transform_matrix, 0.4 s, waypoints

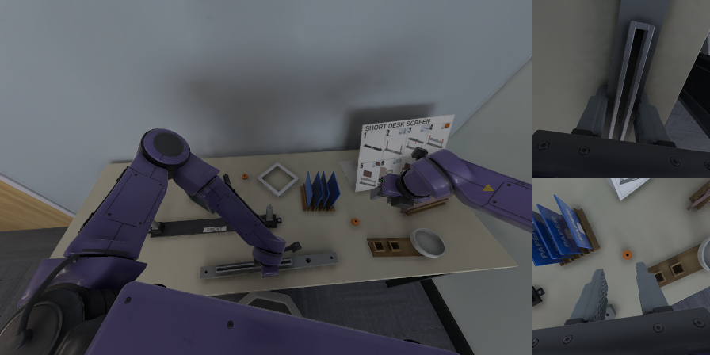R 466 -280 243, 34 -3 -94, -8 -100 0, 38. L 265 31 15, 0 0 -100, -96 -28 0, 35. Base. Camera 124 13 707, 60 11 -79, 18 -98 0
right matrix: 0.936 -0.083 0.343 0.466 -0.077 -0.997 -0.031 -0.280 0.345 0.003 -0.939 0.243; gripper: 0.038
left matrix: 0.279 -0.960 0.000 0.265 -0.960 -0.279 0.000 0.031 0.000 0.000 -1.000 0.015; gripper: 0.035
base: 0.000 0.000 0.000

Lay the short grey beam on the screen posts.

left matrix: 0.284 -0.959 0.004 0.266 -0.959 -0.284 -0.004 0.031 0.005 -0.003 -1.000 0.054; gripper: 0.025
base: 0.000 0.000 -0.001
